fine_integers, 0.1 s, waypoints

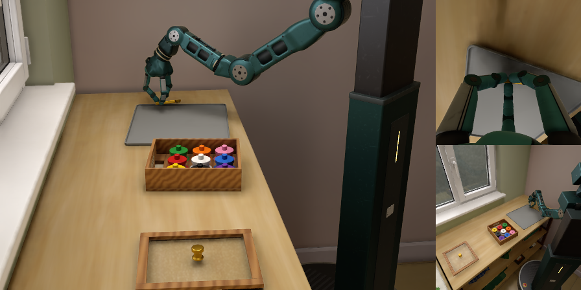R 644 170 38, 1 0 -100, -85 -53 0, 8, tips 0 -11 149, 9 5 148, -14 8 150. Base. Camera -879 1620 710, 61 -70 -37, -76 -65 0
64437,17029,3836,-27435,15248,-81,784,0,-1107,14856,860,497,14836,-1356,783,15003,0,0,0

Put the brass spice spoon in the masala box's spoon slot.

63130,18542,3836,-27790,14331,-563,0,0,-1066,14750,374,209,14535,-429,240,14519,-158,-1,0
